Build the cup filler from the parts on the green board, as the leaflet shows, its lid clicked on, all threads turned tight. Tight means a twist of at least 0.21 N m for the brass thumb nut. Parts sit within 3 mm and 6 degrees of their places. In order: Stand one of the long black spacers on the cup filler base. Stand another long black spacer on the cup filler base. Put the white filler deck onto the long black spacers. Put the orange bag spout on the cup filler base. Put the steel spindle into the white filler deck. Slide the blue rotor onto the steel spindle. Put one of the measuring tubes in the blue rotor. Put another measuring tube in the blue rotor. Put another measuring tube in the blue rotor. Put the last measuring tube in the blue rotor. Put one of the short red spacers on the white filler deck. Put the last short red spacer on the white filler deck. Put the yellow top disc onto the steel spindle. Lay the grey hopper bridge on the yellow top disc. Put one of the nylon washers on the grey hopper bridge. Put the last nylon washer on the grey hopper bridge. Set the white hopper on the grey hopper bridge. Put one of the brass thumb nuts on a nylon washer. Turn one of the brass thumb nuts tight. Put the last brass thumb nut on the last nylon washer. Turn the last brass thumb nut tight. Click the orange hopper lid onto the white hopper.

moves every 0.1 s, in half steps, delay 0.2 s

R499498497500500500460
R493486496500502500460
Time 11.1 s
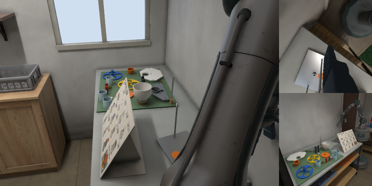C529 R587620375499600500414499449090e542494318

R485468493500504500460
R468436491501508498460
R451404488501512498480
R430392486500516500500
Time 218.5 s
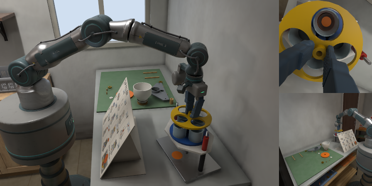C529 R551623432499600501462499592023e459538451

R497508501
R497506501
R497506503
R495506502
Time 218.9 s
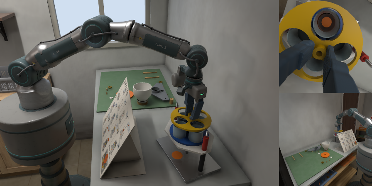C529 R551625432499600501462499592023e460539450

R497506503
R497506501
R497506501
R497506501
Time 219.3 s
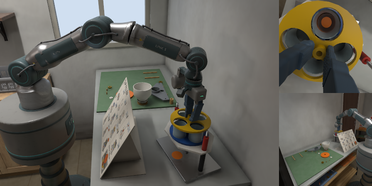C529 R551627432499600501462499592023e460539450

R497504503
R497506503
R497506503
hold
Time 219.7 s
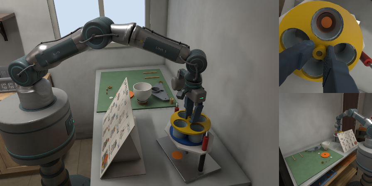C529 R551629432499600501462499593023e460540450

hold
hold
R497498503500500500513
hold
hold
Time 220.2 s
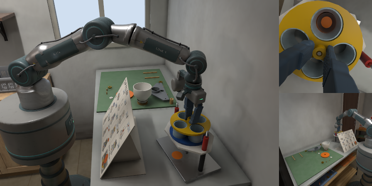C529 R551630432499600501462499593023e460540450

R497496503
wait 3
R496496505
R495492507
R495472507
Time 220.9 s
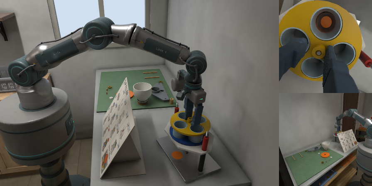C529 R551630433499600501462499593036e460540450

R494448508500498500486
R491430531500492500500
R488432560500484500500
R484460596500476500500
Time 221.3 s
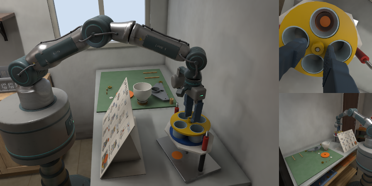C529 R550623434499600501461499592027e458536452

R479498617500470500500
R478526624500466500500
R477536623500466500500
R478538622500468500500
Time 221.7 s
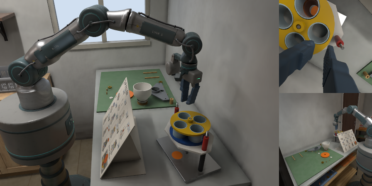C529 R547618455499600501444499583022e455528463

R480540623500468500500
R480542623501468501500
R478542621503468500500
R478540622502468499500
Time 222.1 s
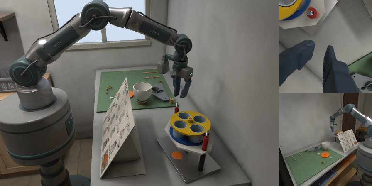C529 R543627480499600500426500567022e455528476

R478540620502468499500
R479542620500466500500
R480542621500466500500
R480540620502468499500
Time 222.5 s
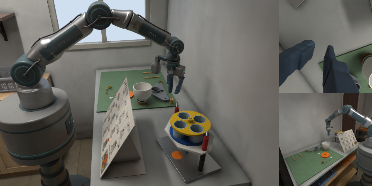C529 R539636506499600500412499548022e455532489

R479540620502468499500
R479542618502468499500
R478542619502468499500
R479542617502468500500
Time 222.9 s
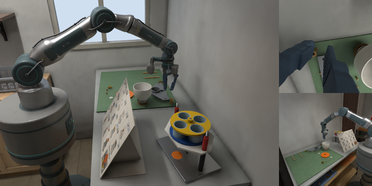C529 R535646532499600499403499525022e455540503

R479540619502468500500
R480540615502468500500
R481536607502470498500
R485528582502478498500
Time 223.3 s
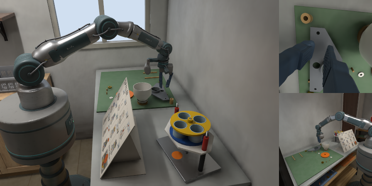C529 R531655557499600500400499502022e455553517

R490516553502486500500
R496506522502492500500
hold
hold
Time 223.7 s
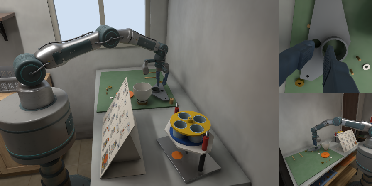C529 R529661573499600500401499487022e454564523

hold
hold
R499496496
R499496494
hold
